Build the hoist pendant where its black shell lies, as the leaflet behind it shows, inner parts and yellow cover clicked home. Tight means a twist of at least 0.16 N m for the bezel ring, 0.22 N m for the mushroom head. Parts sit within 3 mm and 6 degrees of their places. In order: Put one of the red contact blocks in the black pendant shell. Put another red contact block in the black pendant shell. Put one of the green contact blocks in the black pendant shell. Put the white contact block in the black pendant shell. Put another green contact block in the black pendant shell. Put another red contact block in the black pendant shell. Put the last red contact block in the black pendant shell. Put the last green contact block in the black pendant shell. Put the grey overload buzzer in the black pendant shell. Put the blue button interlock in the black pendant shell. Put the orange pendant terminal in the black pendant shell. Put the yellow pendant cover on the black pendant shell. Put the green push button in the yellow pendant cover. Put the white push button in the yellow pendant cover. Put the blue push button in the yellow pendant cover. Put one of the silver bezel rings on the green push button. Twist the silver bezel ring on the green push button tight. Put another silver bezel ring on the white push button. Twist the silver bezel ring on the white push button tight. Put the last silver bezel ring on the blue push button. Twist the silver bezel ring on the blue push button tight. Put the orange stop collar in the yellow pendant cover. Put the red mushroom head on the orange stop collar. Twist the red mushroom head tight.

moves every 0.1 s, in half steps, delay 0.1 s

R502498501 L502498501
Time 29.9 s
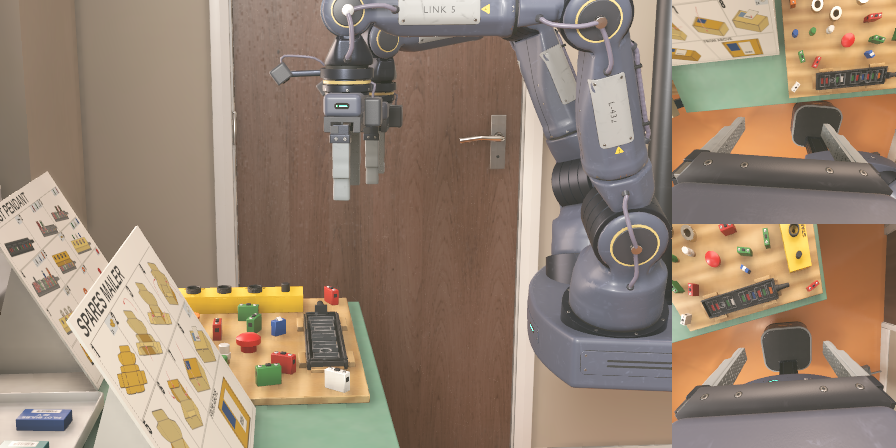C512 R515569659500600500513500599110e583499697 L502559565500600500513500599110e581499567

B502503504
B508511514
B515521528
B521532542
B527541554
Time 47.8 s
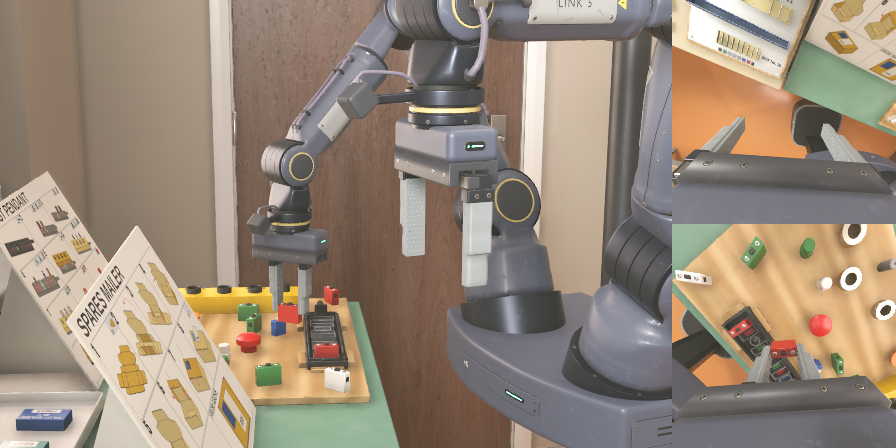C512 R483615614499600499406500535035e528500645 L522559461500600500465500594110e591499500

R552510467501450498500
R530522481501470498500
R513532492500488500500
R505530498
R504520501
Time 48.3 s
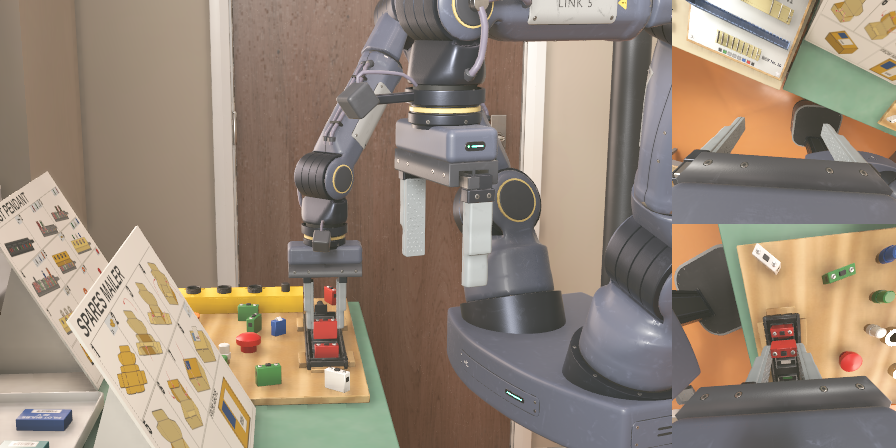C512 R494619606500600500400500495035e527500643 L522559461500600500465500594110e590500500

R501510503
R501502503500500500500
hold
hold
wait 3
R499506502
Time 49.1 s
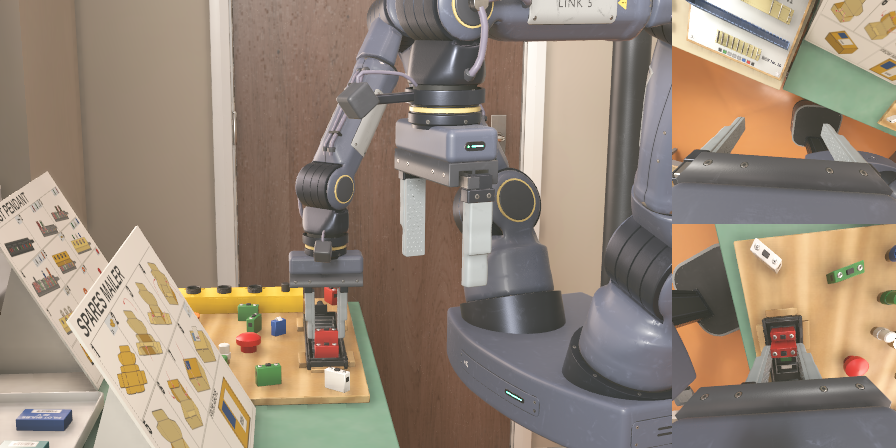C512 R494623606500600500400500495035e525501642 L522559461500600500465500594110e591499500

R499512502500498500500
R501514503
R502512501
R502508501
R502506501
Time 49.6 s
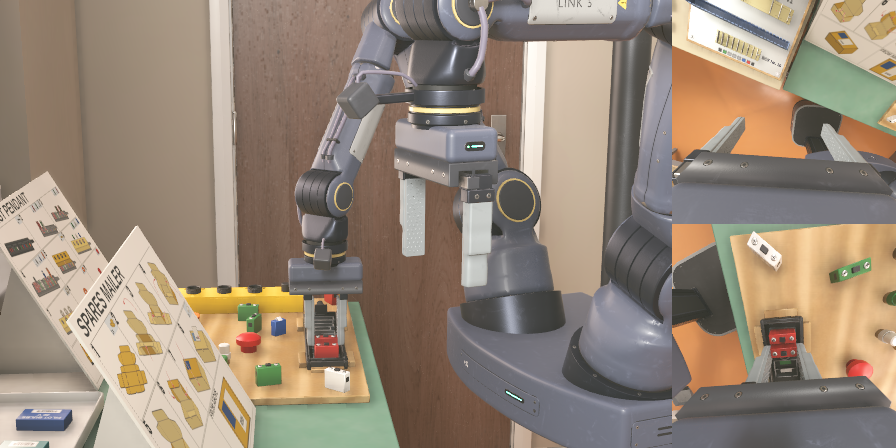C512 R494626606500600500400500494035e523502641 L522559461500600500465500594110e591499500

hold
R502502501
hold
hold
R501506503
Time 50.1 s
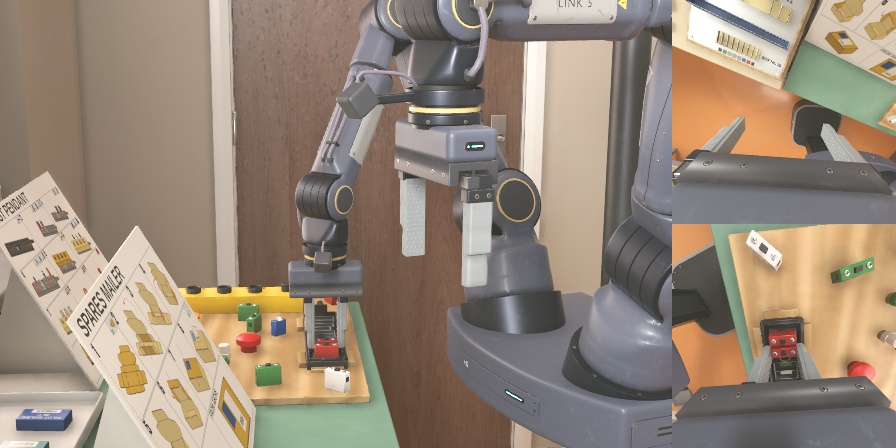C512 R494626606500600500400500494035e522503640 L522559461500600500465500594110e591499500

R501514503
R502518501
R502524501
hold
hold
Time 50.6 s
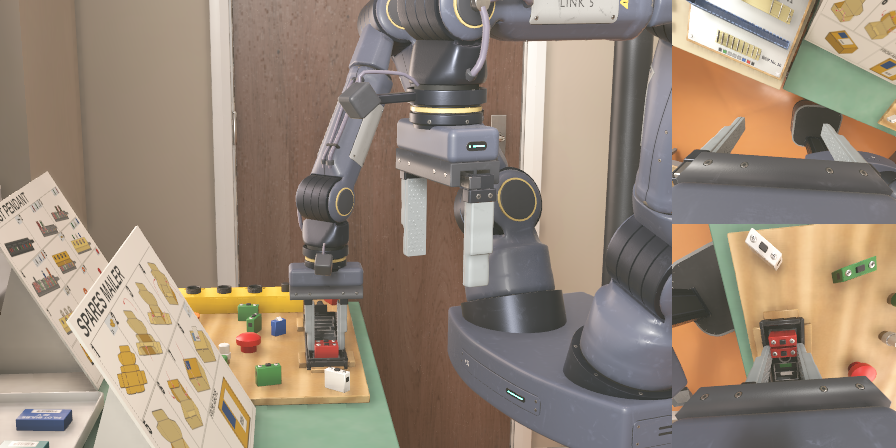C512 R494627606500600500400500494035e521503640 L522559461500600500465500594110e590499500

R501514503
R501506503
R501498503
R501492503
hold
hold
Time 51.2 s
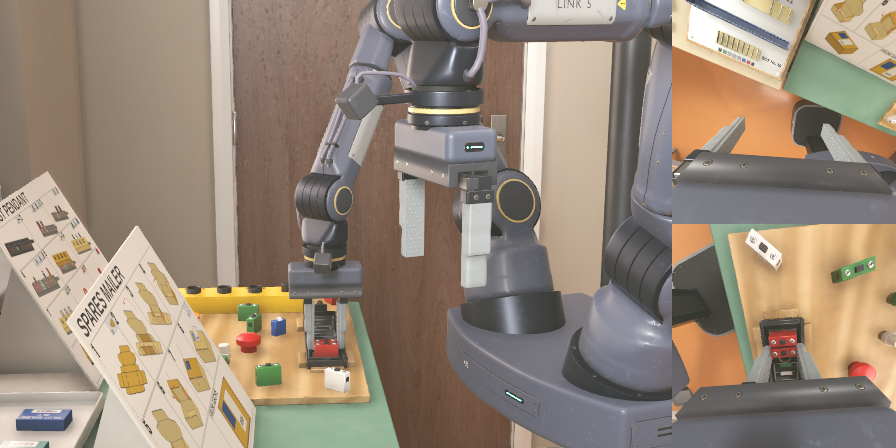C512 R494627606500600500400500494035e522503640 L522559461500600500465500593110e590500500

R502502501
R502506501
R502506501
hold
hold
R502500501
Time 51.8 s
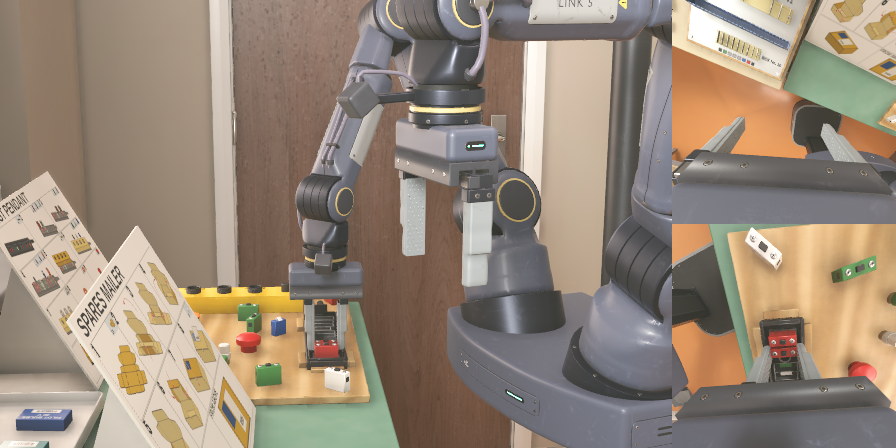C512 R494627606500600500400500494035e521503640 L522559461500600500465500594110e591499500

hold
hold
hold
R502500501500500500510
R502500501500500500508
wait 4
R501496503
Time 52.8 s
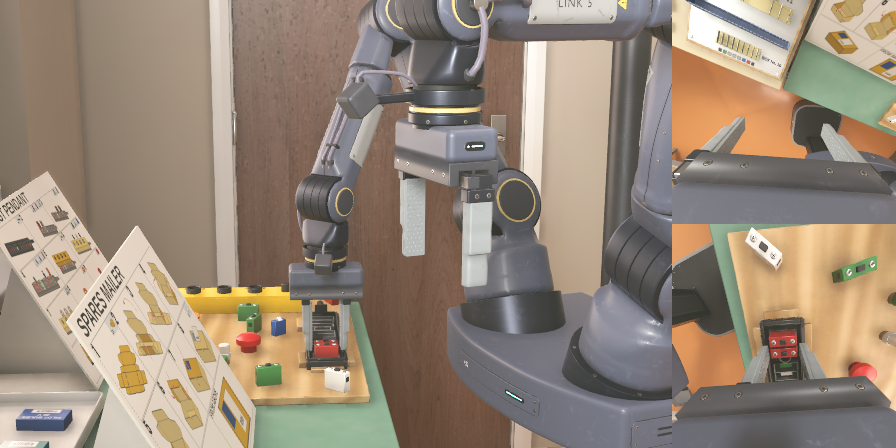C512 R494627606500600500400500494043e521503640 L522559461500600500465500594110e591499500

R499488502
R500476500
R498458495
R490452486498496499503
R478462473500492500500
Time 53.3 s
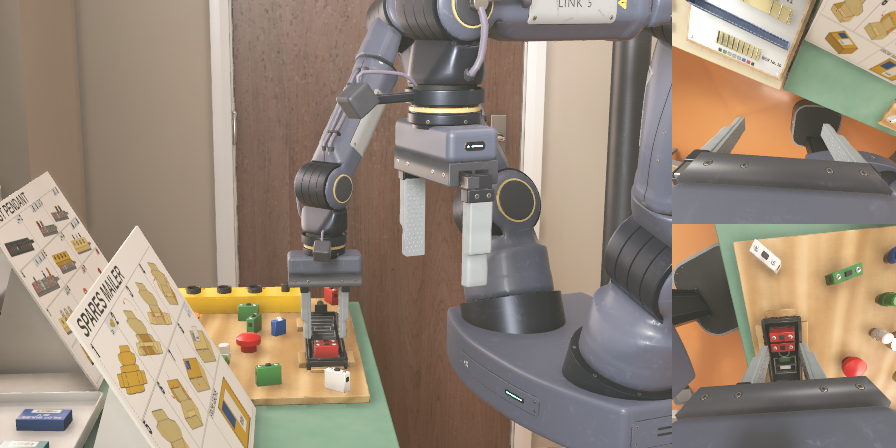C512 R493621606500600500400500494043e525501642 L522559461500600500465500594110e591499500

R464478458500488500500
R450490438500482500500
R441496428500480500500
R440500430499480502500
R448506437499482502500
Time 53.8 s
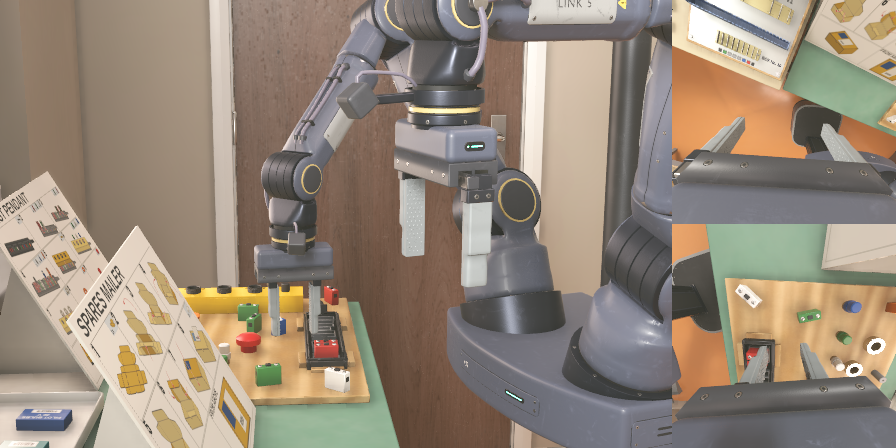C512 R481617591500600500402500479046e519504637 L522559461500600500465500594110e591499500

R464516453500486500500
R475522470500490500500
R488520487
R497514497
hold
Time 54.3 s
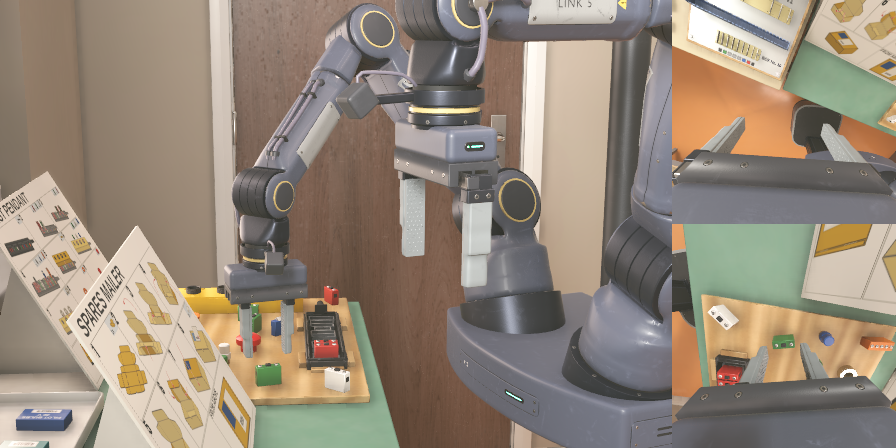C512 R473621581500600500405500470046e509510628 L522559461500600500465500594110e591499500

hold
hold
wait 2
R502506501
R504514501
R503520503
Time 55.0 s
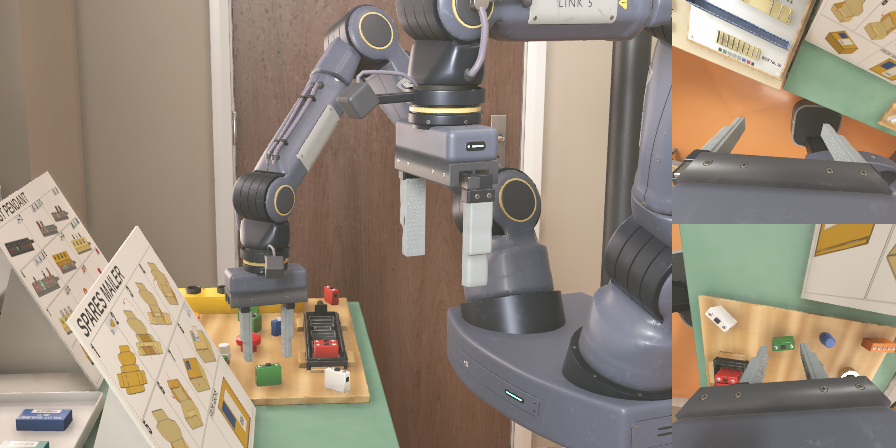C512 R473623581500600500405500470046e509511628 L522559461500600500465500594110e591499500

R501520503
R500518500
R500514500
R502508501
R501502503499500502460
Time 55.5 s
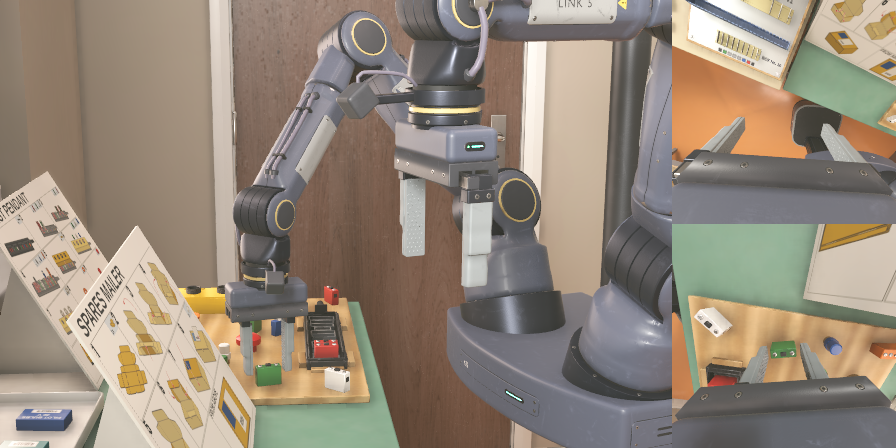C512 R473628581500600500405500470046e506513626 L522559461500600500465500594110e591499500

R501500503500500500460
R502500501500500500460
hold
R502498501
R501498503500500500490
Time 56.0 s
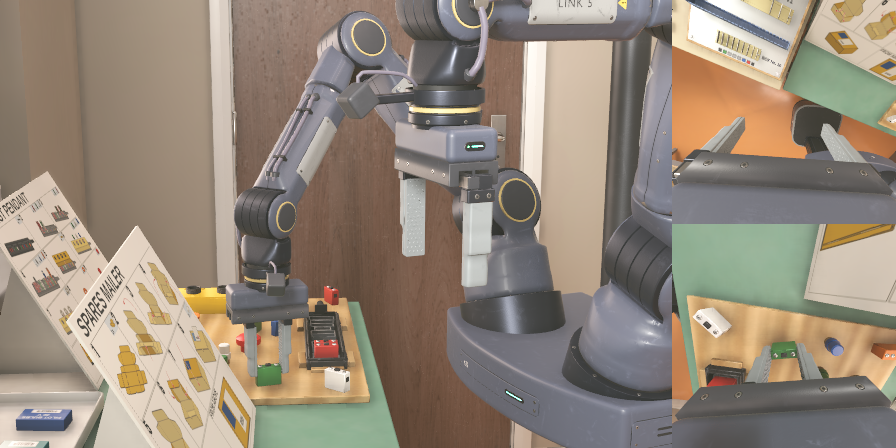C512 R474628581500600500405500470035e506513626 L522559461500600500465500594110e591499500

R499496502500500500490
R501488503498500499490
R503476503
R509460512500502500500
R517446525500506500500
R528448546500510500500
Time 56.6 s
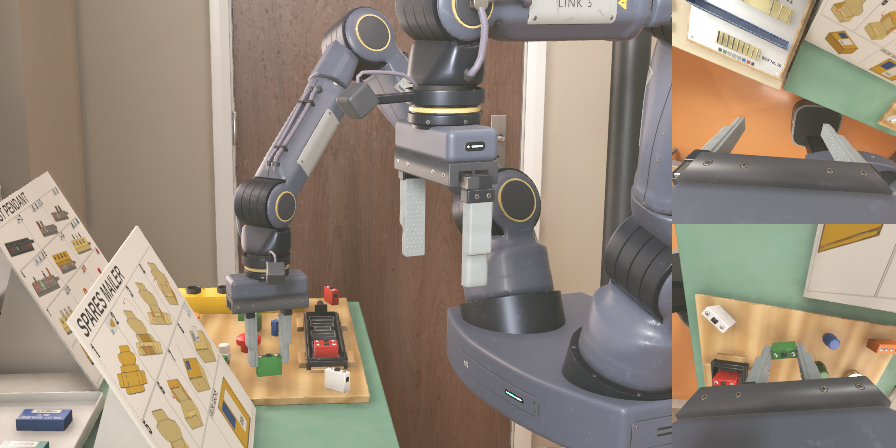C512 R474623582500600500404500471035e509511628 L522559461500600500465500594110e591499500

R539462565500512500500
R549480583500516500500
R557494597500520500500
R555504591501520498500
R550512581501516498500
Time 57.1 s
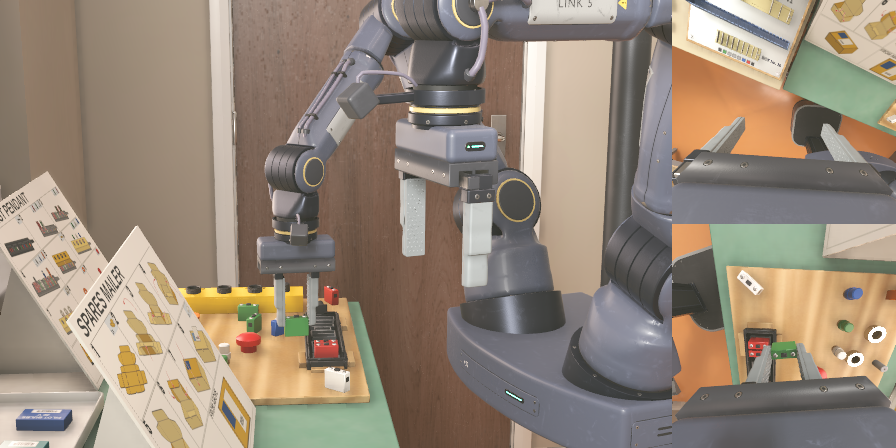C512 R485615601499600499401499484035e524502642 L522559461500600500465500594110e591499500

R537524562502512501500
R527532544502508501500
R514528522500506500500
R507520511
hold
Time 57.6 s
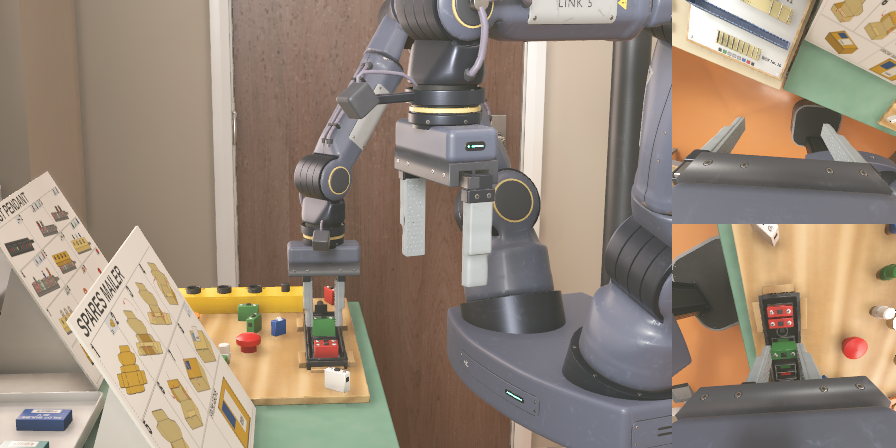C512 R493621615500600499400500494035e529500647 L522559461500600500465500593110e590500500

R502502501
hold
hold
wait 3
R502506501
R502512501
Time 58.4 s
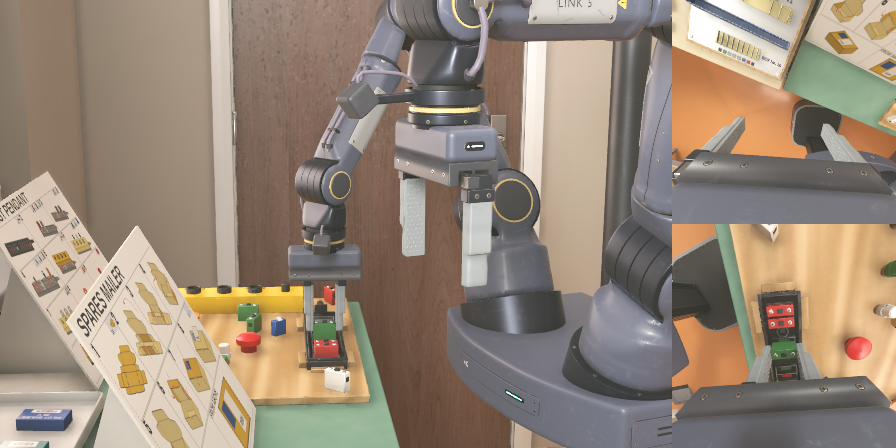C512 R494622615500600499400500495035e529501647 L522559461500600500465500594110e591499500

R501512503
R502510501
R502510501
R502508501
hold
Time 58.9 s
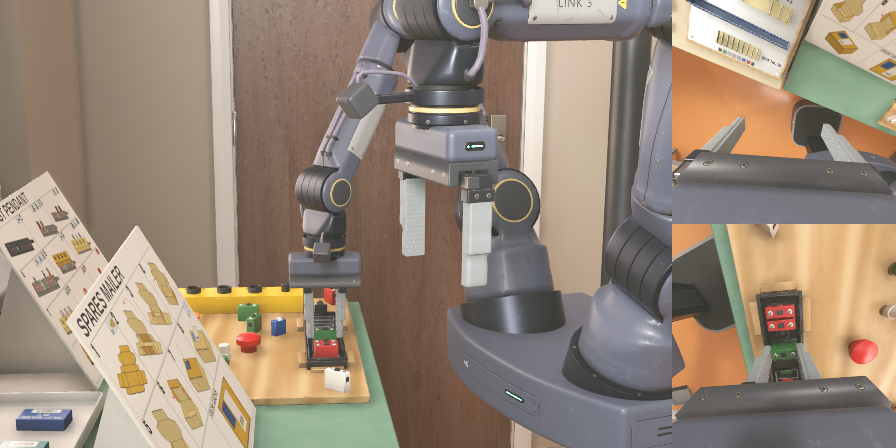C512 R494626615500600499400500495035e526502646 L522559461500600500465500594110e591499500

hold
hold
R500506500
R500514500
R502518501
R501524503
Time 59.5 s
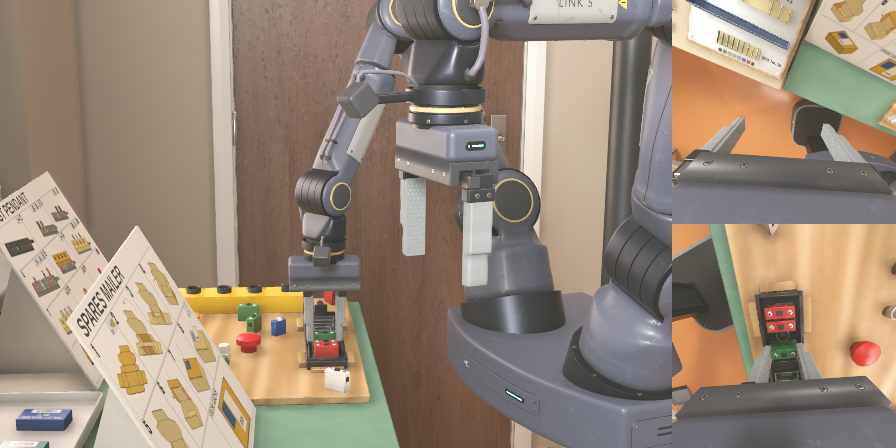C512 R494627615500600500400500495035e524502645 L522559461500600500465500594110e591499500

hold
hold
R499514502
R499506502
R499498502
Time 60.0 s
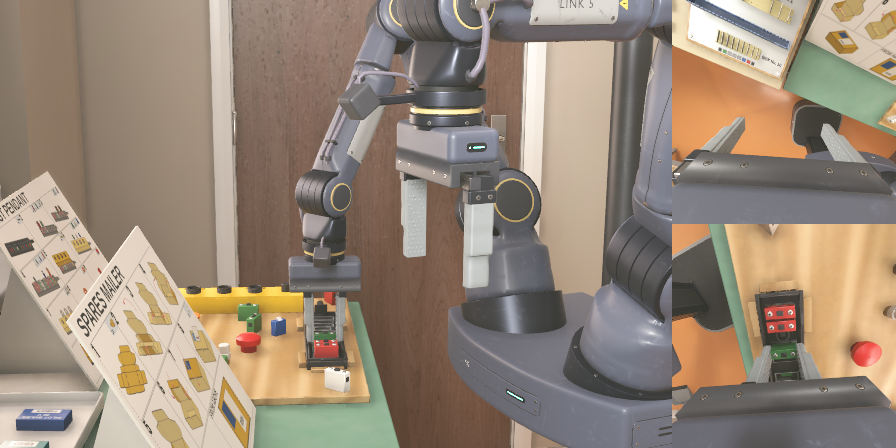C512 R494627615500600500400500495035e524503645 L522559461500600500465500593110e590500500

R500492500
hold
hold
R501502503
R501506503
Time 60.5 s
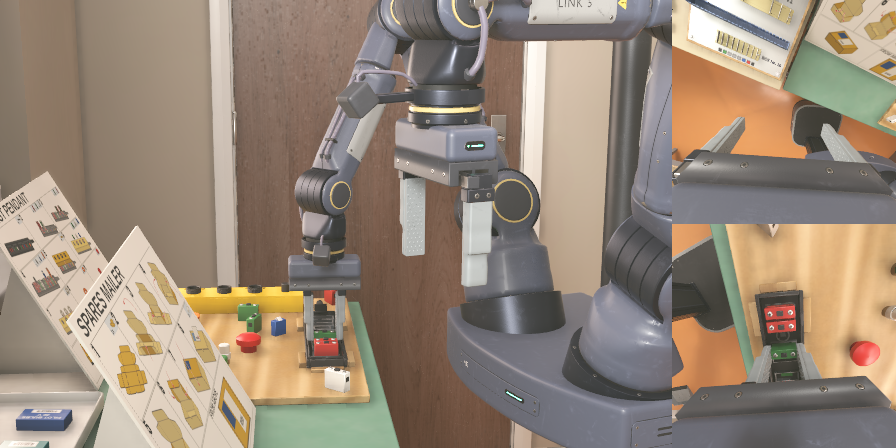C512 R494626615500600499400500494035e525502646 L522559461500600500465500594110e591500500

hold
R500502500500500500500
hold
hold
R502500501
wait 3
R502500501500500500510
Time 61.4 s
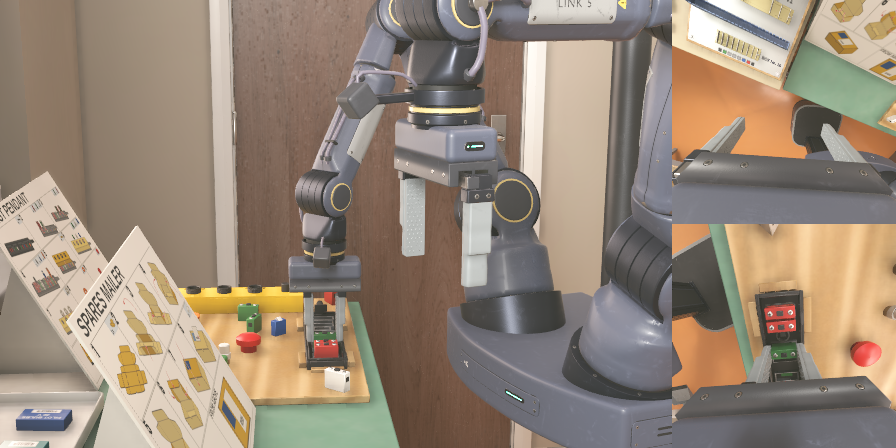C512 R494627616500600500400500494035e524502645 L522559461500600500465500594110e590500500

R502500501500500500508
hold
hold
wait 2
R501494503
R501486503
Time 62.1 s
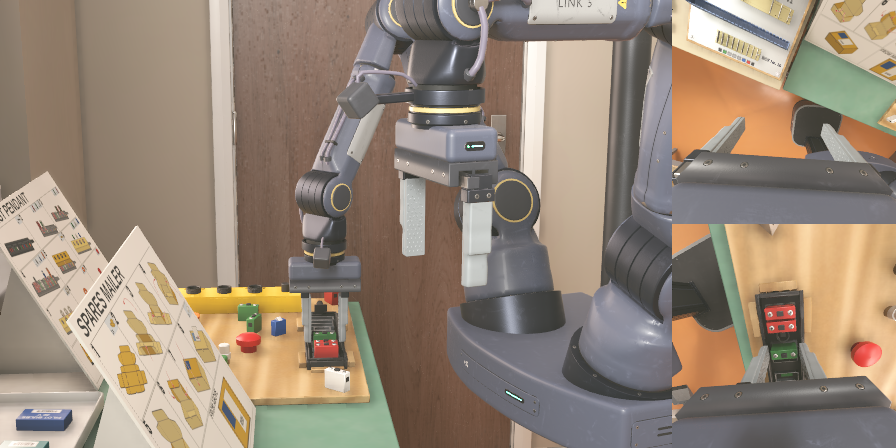C512 R494627615500600500400500494043e524502645 L522559461500600500465500594110e591499500

R500480500
R501474498
R503476492500504500500
R506486477500512500500
R507496456500524500503
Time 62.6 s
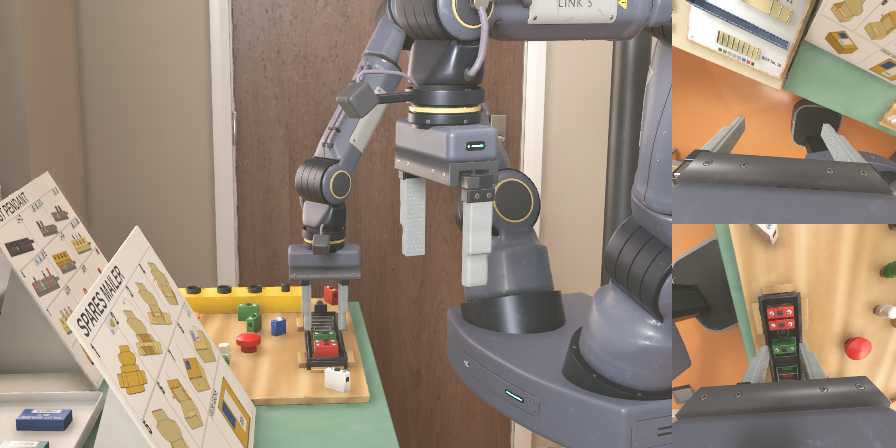C512 R494622614500600500400500497043e529501647 L522559461500600500465500594110e591499500

R510500431500536500500
R512500411498548499500
R516498395498556499500
R517498392500558500500
R515500404500552500500
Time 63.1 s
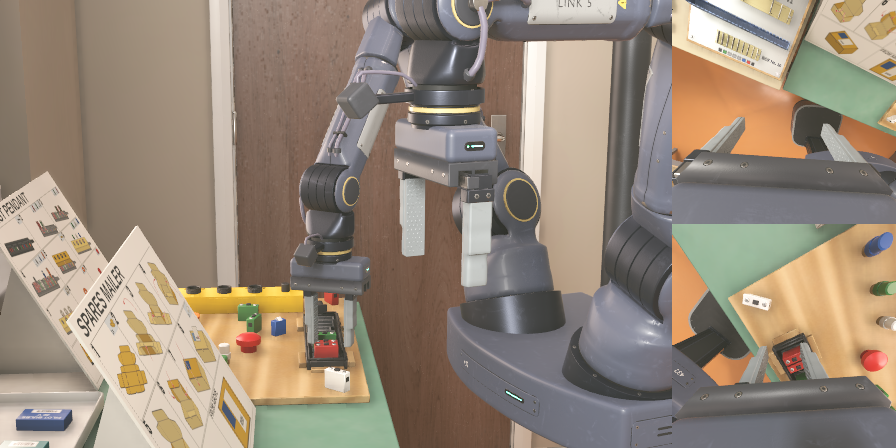C512 R497621592500600500407500537046e524501635 L522559461500600500465500594110e591499500

R511500427498540499500
R508498452498528499500
R505498474499516502500
R503500491
hold
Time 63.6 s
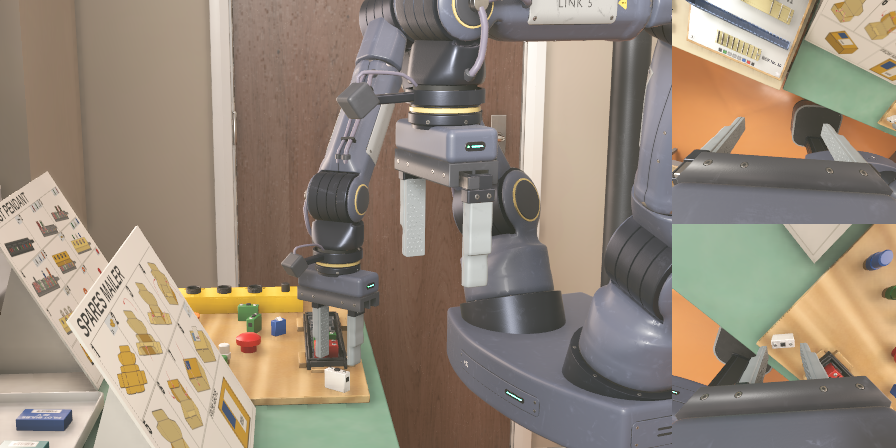C512 R499622577499600500421499561046e522502621 L522559461500600500465500594110e591499500

R501500503498500499500
hold
hold
R499506502
R499514502
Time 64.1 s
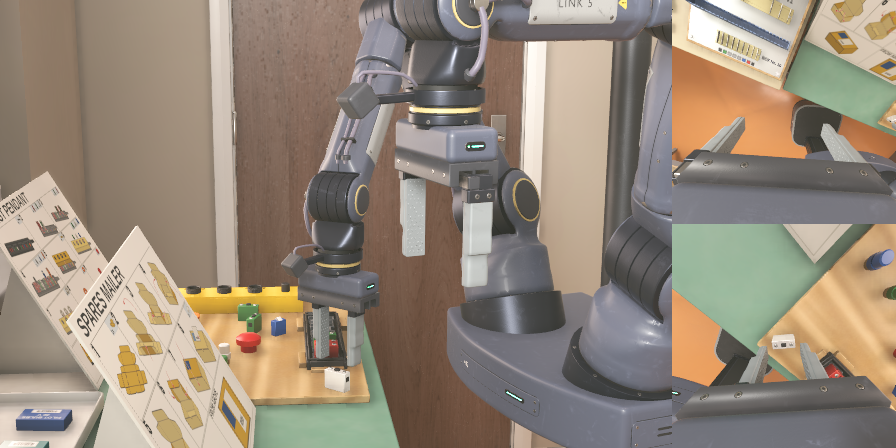C512 R499622577500600499421500561046e522502621 L522559461500600500465500594110e591499500

R502520501
R504520501
R501518503
R499514502
R501508503
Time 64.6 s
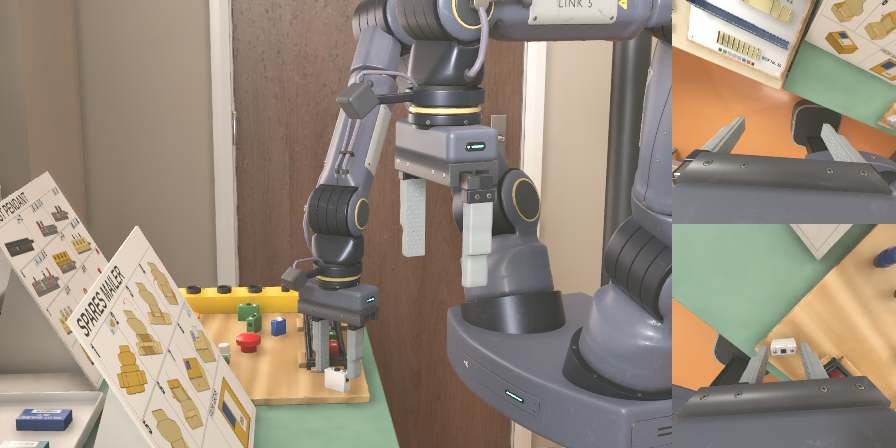C512 R499627577500600500421500561046e520504618 L522559461500600500465500594110e591499500

R502504501500502500460
R502500501500500500460
R500500500500500500460
hold
hold
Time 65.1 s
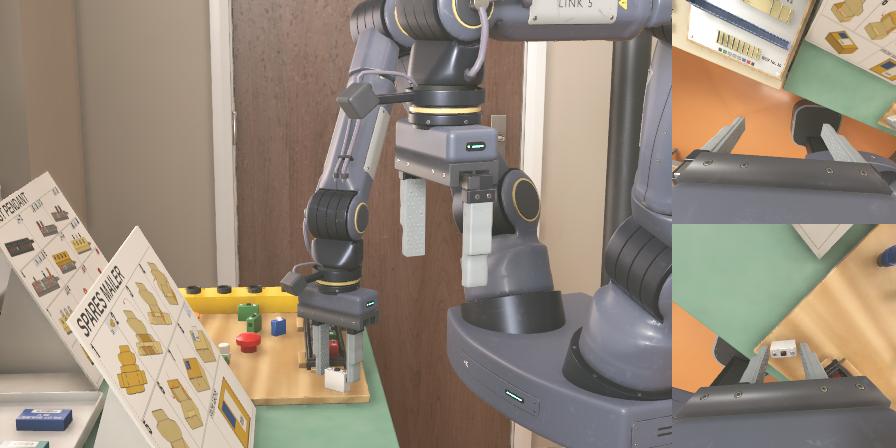C512 R499628577500600500421500561037e519505617 L522559461500600500465500594110e591499500

R501498503500500500490
R501496503500500500490
R501488503500500500490
R502476505500498500500
R501454515500492500500
